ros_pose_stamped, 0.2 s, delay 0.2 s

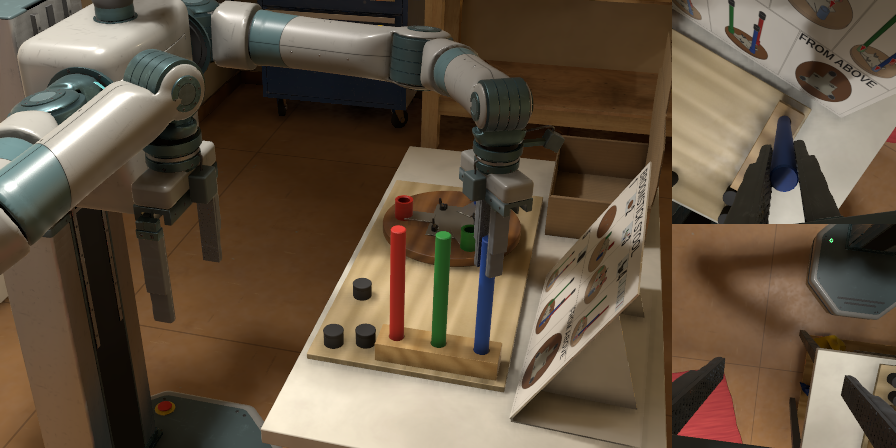R 331 -390 329, 0 1 -100, 2 100 1, 128. L 670 -72 212, 0 0 -100, 61 -79 0, 23. Base. Camera 776 -1236 944, -25 83 -50, 96 27 -2
right_pose: {position: {x: 0.3312, y: -0.3900, z: 0.3295}, orientation: {x: 0.012, y: 1.000, z: 0.003, w: 0.001}}
right_gripper: {position: 0.1280}
left_pose: {position: {x: 0.6700, y: -0.0720, z: 0.2121}, orientation: {x: -0.946, y: -0.324, z: 0.002, w: 0.002}}
left_gripper: {position: 0.0228}
base: {forward: 0.0000, left: 0.0000, turn_left: 0.000}

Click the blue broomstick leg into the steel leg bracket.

left_pose: {position: {x: 0.6751, y: -0.0515, z: 0.3022}, orientation: {x: -0.943, y: -0.332, z: 0.001, w: 0.001}}
left_gripper: {position: 0.0130}
